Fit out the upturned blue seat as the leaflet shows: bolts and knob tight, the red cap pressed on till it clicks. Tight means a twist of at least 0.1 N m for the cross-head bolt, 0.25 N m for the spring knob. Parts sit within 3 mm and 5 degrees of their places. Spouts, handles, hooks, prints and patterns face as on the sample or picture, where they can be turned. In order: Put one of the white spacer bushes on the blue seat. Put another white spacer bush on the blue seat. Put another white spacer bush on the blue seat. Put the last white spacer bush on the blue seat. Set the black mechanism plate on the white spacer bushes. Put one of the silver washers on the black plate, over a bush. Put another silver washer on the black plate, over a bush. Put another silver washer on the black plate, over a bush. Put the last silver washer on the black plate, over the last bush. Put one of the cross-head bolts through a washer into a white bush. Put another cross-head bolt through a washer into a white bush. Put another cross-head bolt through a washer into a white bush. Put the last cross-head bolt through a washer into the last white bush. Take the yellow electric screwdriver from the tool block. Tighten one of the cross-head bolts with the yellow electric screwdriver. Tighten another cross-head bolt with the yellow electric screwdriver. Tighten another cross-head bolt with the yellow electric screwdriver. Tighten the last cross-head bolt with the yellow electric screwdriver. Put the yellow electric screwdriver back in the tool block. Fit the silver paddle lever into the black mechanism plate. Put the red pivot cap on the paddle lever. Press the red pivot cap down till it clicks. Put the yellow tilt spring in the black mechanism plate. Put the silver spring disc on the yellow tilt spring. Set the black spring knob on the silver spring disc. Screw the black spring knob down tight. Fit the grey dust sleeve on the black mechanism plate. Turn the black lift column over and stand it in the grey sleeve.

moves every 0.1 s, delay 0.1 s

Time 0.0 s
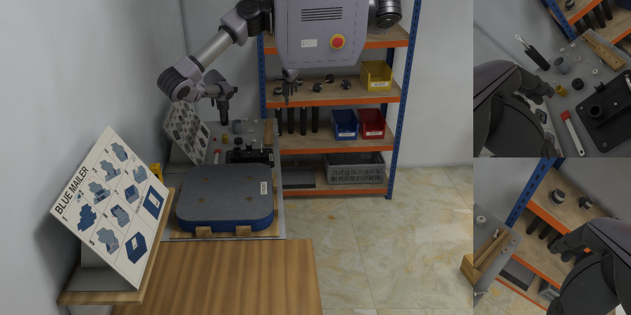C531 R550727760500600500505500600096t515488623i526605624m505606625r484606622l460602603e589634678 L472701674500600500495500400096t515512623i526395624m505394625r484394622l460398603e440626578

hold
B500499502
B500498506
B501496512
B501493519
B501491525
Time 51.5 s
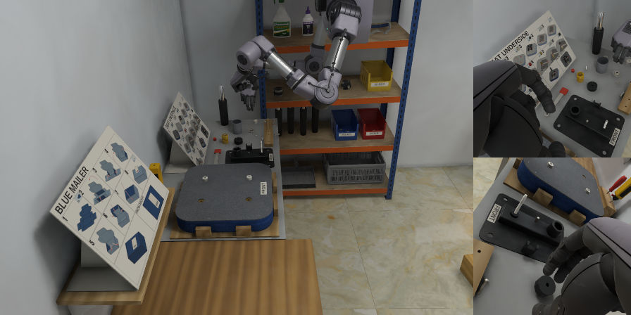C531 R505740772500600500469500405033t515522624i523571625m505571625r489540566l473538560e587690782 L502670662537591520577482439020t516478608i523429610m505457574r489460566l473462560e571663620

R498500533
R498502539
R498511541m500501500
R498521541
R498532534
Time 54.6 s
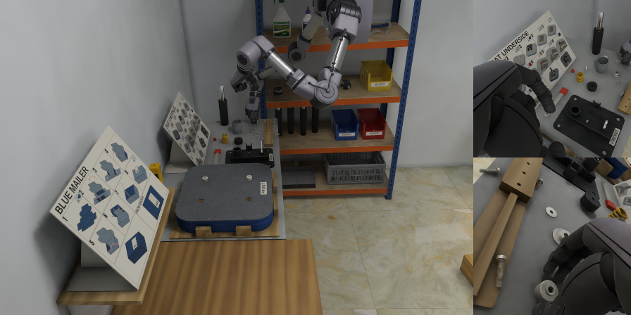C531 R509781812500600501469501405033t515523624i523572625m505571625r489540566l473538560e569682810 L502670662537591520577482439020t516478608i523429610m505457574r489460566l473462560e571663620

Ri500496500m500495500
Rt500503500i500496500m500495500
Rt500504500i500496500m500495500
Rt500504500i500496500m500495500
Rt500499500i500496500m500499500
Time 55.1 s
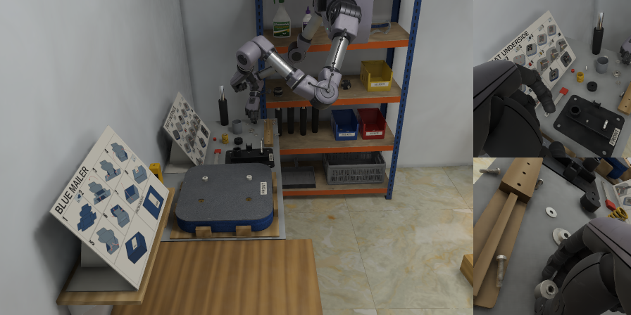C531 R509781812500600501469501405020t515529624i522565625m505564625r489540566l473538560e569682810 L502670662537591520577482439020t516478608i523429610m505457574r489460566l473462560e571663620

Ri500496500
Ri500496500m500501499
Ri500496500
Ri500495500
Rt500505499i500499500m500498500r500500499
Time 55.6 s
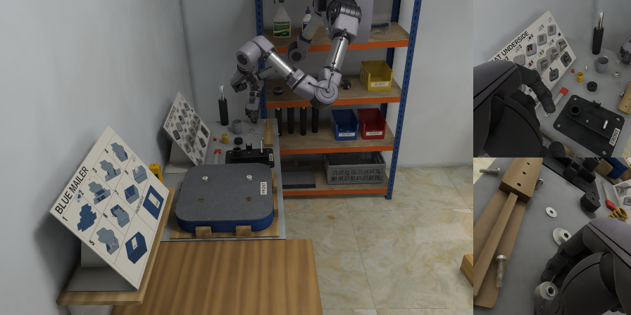C531 R509781812500600501469501405020t515527624i522560625m505564625r489540566l473538560e569682810 L502670662537591520577482439020t516478608i523429610m505457574r489460566l473462560e571663620

Rt501508498i500500499r500500497l500500498
Rm500497500
Rt501506499i500497499m500497499r500500497l500500497
Ri500495499m500496499r500500497
Rt500506499l500500498
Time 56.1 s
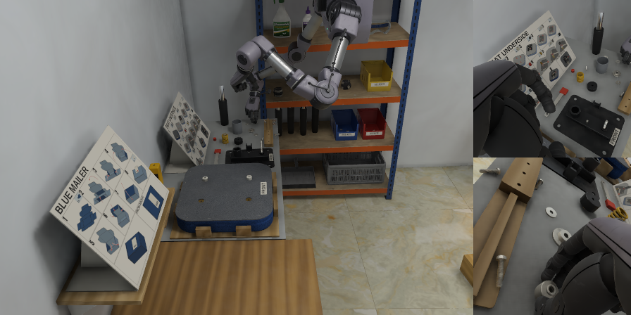C531 R509781812500600501469501405017t515530624i522561625m505563625r489540563l473538558e569682810 L502670662537591520577482439020t516478608i523429610m505457574r489460566l473462560e571663620

Rt500508499r500500497l500500498
Rt500509498m500496499r500500497l500500498
Rl500500498
Rt501508498r500501498l500501498
R500499500
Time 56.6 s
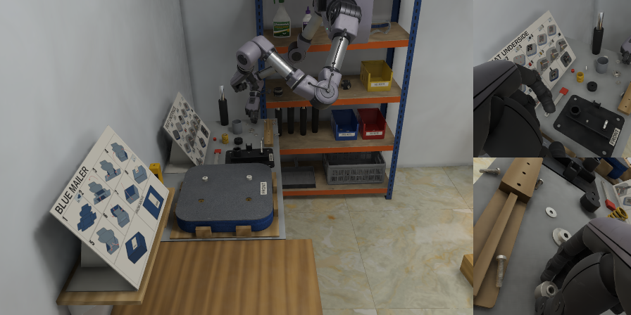C531 R509781812500600501469501405016t515530624i522560625m505562625r489540559l473538554e569682810 L502670662537591520577482439020t516478608i523429610m505457574r489460566l473462560e571663620

R500495500
R500489500m500496498r500501499l500501499
R500481498
R499475494
R497470486500501500500i500495498r500501499l500501499
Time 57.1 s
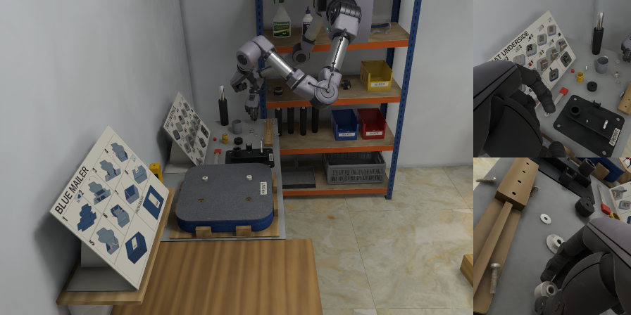C531 R509775811500600501469501405016t515530624i522560625m505562625r488542557l472539552e575684811 L502670662537591520577482439020t516478608i523429610m505457574r489460566l473462560e571663620

R493466480500503500500t501510497m500495498
R486464483499505500500t501511497i500494498l500501499
R479462489499507500500
R476461493500508500500m500494498
R477462493500509500500t500507498i500496499m500496498
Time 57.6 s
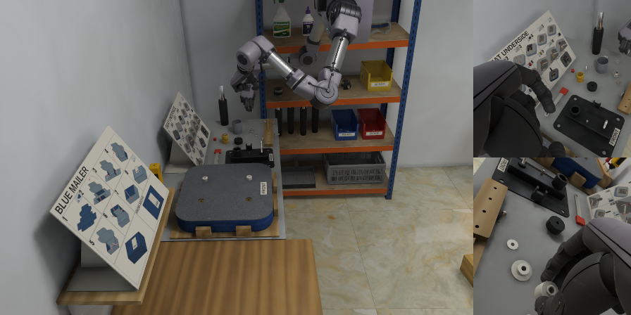C531 R502756804500600501461500408016t515530624i522560625m505562625r488543556l472540551e584687808 L502670662537591520577483439020t516478608i523429610m505457574r489460566l473462560e571663620

R478465494499509500500
R480470495500508500500
R480481495500507500500
R482492494500506500500
R489498496500504500500
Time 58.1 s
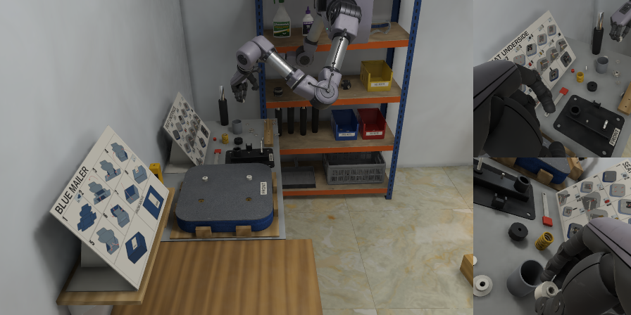C531 R491741802500600500448500415016t515530624i522560625m505562625r488543556l472540551e579687806 L502670662537591520577482439020t516478608i523429610m505457574r489460566l473462560e571663620

hold
hold
B500501501
B503504506
B507509516
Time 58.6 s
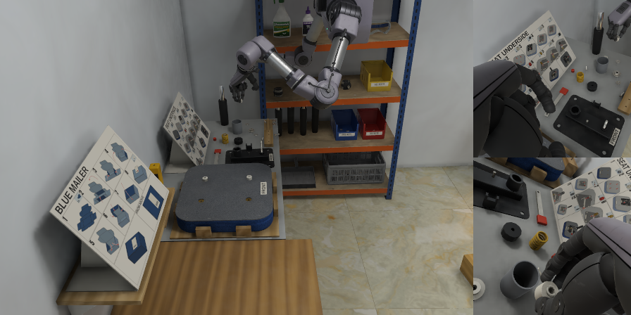C531 R489741801500600501446501416016t515530624i522560625m505562625r488543556l472540551e577686805 L502670662537591520577483439020t516478608i523429610m505457574r489460566l473462560e571663620

B511515528
B516522539
B520528549
B523533558
B525537565
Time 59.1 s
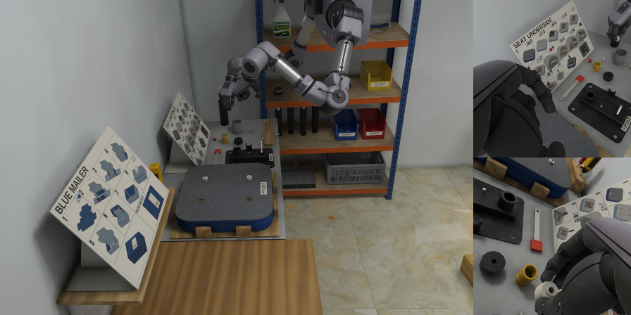C531 R475741777500600501456500410016t515530624i522560625m505562625r488543556l472540551e562686791 L504671641534591525584483448020t516478608i523429610m505457574r489460566l473462560e577663607

B527540571
B529543575
B530544578
B530545578
B530544578
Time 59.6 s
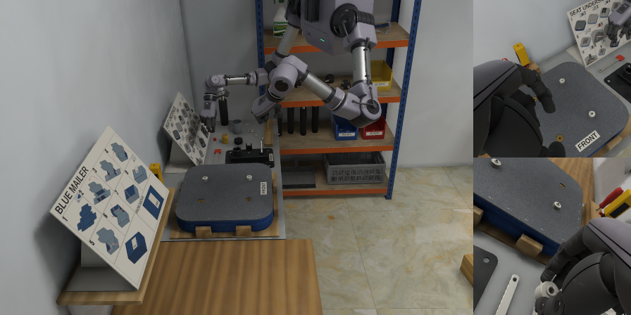C531 R454741716500600501481501402016t515530624i522560625m505562625r488543556l472540551e534686753 L518670592526591533594483472020t516478608i523429610m505457574r489460566l473462560e598663579

B529543576
B527541572
B525537565
B523533559
R500500500499500500500 B519527548
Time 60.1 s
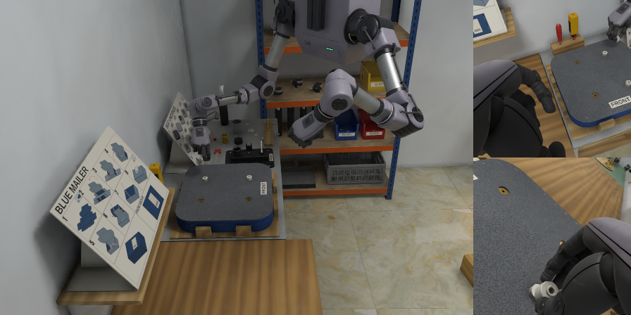C531 R450741645500600501511501401016t515530624i522560625m505562625r488543556l472540551e517686708 L548670546516591539598483501020t516478608i523429610m505457574r489460566l473462560e626663558

B515522538
B511516529
B507509517
hold
hold
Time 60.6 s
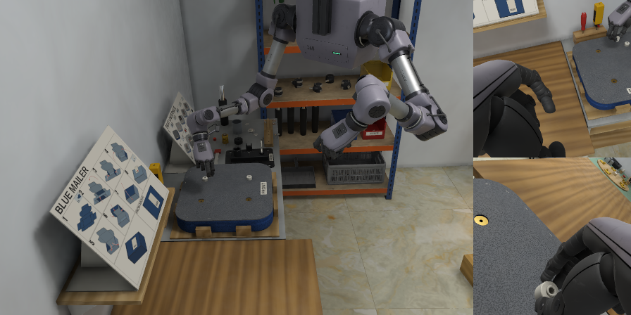C531 R455741618500600500522500402016t515530624i522560625m505562625r488543556l472540551e514686685 L563670531511591541598483512020t516478608i523429610m505457574r489460566l473462560e641663551

hold
R500500500
hold
hold
R495500495500503500500
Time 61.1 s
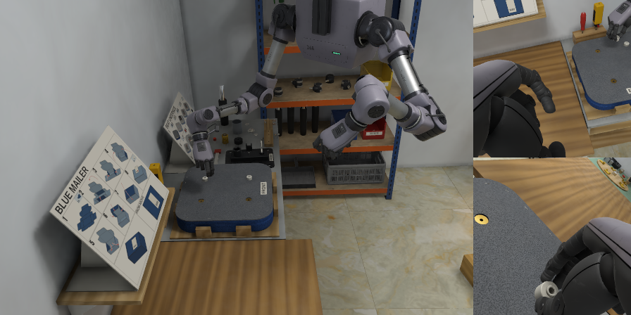C531 R454741619500600500522500402016t515530624i522560625m505562625r488543556l472540551e513686685 L562670531511591541598482512020t516478608i523429610m505457574r489460566l473462560e641663551

R490500488500507500500
R486499481500510500500
R483501478500511500500
R482508476500512500500t501509498m500496499
R483515477500512501500t501510498i500495499
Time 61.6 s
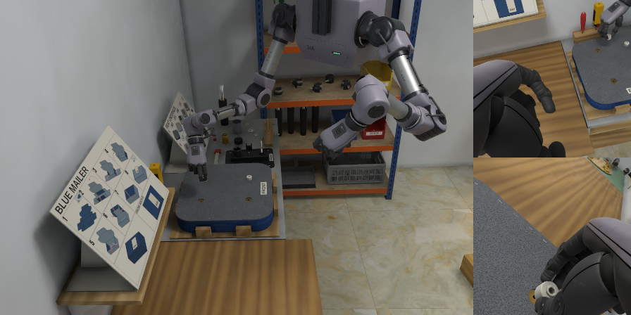C531 R447742611500600500507500400016t515530624i522560625m505562625r488543556l472540551e511684678 L562670531511591541598482512020t516478608i523429610m505457574r489460566l473462560e641663551

R488519481500509501500t502511497m500495498
R492519487500506501500i500494498
R496516493t501511497
R499513497
R500507500t500509497i500495498
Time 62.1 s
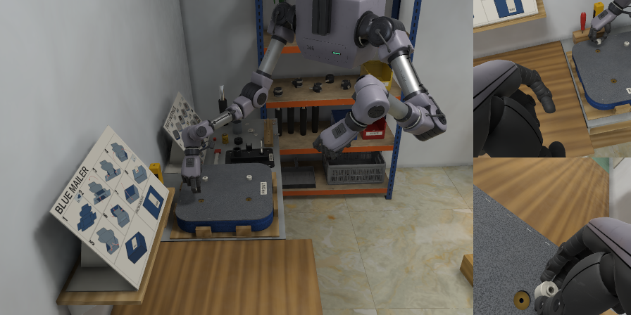C531 R442751603500600500495500400015t516530624i522560625m505562625r488543556l472540551e507679668 L562670531511591541598482512020t516478608i523429610m505457574r489460566l473462560e641663551

Rt500507499i500496499m500496499
Rt500507498
hold
Rt501508498
hold
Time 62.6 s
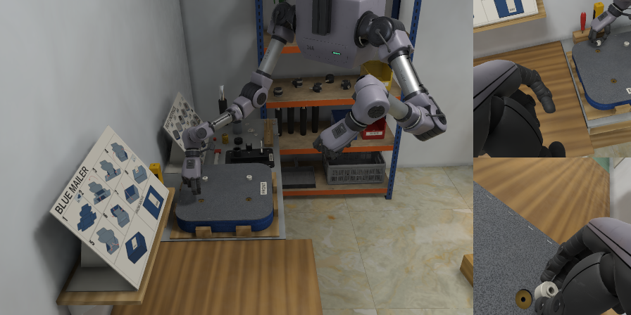C531 R442752604500600500495500400016t515530624i522560625m505562625r488543556l472540551e506679668 L562670531511591541598482512020t516478608i523429610m505457574r489460566l473462560e641663551

hold
hold
hold
R501504500
R502509499
R504514499
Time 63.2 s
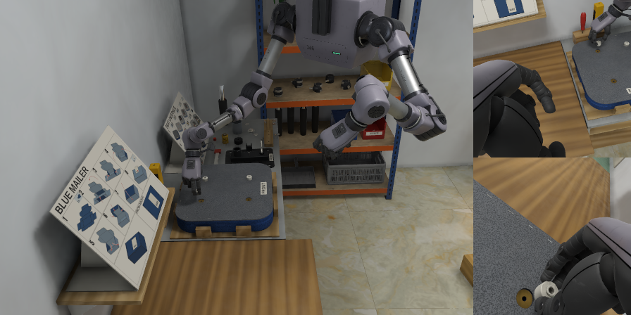C531 R443753604500600500495500400016t515530624i522560625m505562625r488543556l472540551e506679668 L562670531511591541598482512020t516478608i523429610m505457574r489460566l473462560e641663551

R505516498
R504517499
R502516499
R501511500
R500506499
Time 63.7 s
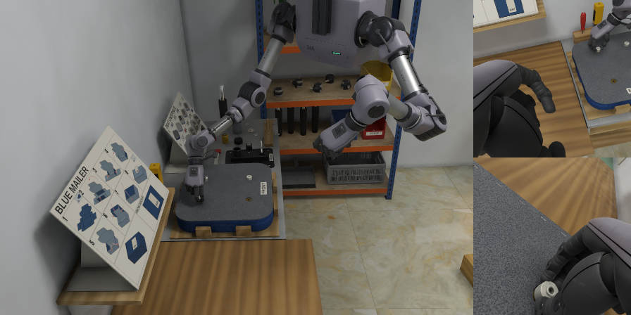C531 R444762603500600500495500400016t515530624i522560625m505562625r488543556l472540551e504676664 L562670531511591541598482512020t516478608i523429610m505457574r489460566l473462560e641663551

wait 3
Rt500506499i500497499m500497499
Rt500502500i500499500m500499500
Rt500499500i500501500m500501500
hold
Rt500499500i500501500m500501500
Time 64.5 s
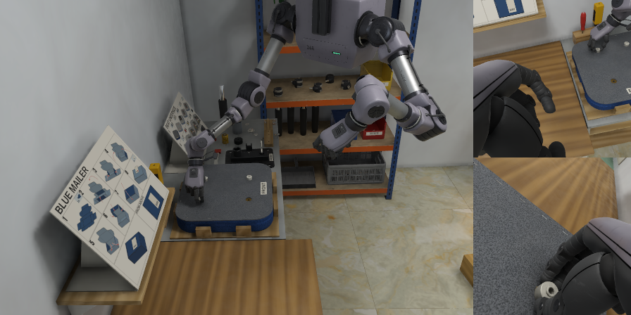C531 R444762603499600500495500400018t515529625i522560625m505562625r488543556l472540551e504675663 L562670531511591541598482512020t516478608i523429610m505457574r489460566l473462560e641663551

Ri500501500m500501500
Rt500497500i500503500m500503500
Rt500492500i501509500m500507500r500499503l500499502
Rt500491500i501509500m500507500r500498506l500499504
Rt500492500r500497507l500499504
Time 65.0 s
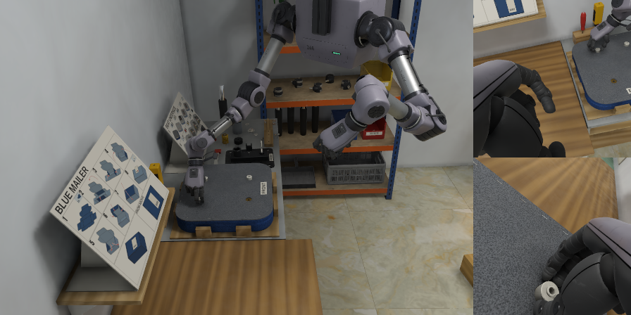C531 R444762603500600500495500400028t515524624i522566625m505567625r488542558l472540552e504675663 L562670531511591541598482512020t516478608i523429610m505457574r489460566l473462560e641663551

Rt500495499r500499505l500499505
Rr500499504
Rt500501500i500501500l500499503
Rt500504501r500500502l500499502
R500499500t500505501i500502500
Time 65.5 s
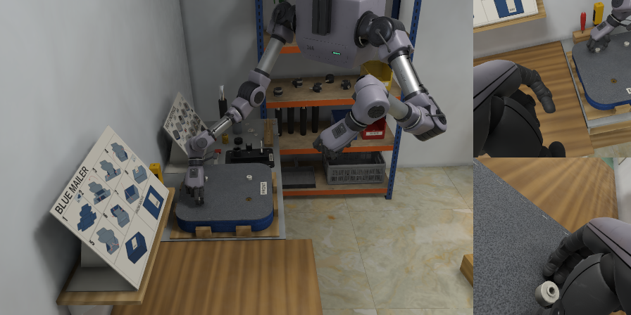C531 R444763603500600500495500400037t515519624i523570625m505571625r489540565l473538558e504675663 L562670531511591541598482512020t516478608i523429610m505457574r489460566l473462560e641663551

R500495500
R500489501500500499500i500501500
R501481504501502498500i500499500
R501475508501504497500
R502476515502508494500
